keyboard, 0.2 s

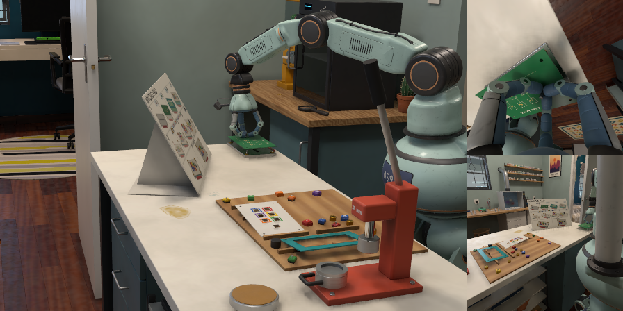R 56 556 2276, 12 98 -14, 71 1 70, 6, tips 0 -13 133, 5 3 132, -11 9 133. Base. Camera 590, 1 26 96, 100 -2 0

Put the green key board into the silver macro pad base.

> d1 f3 x6
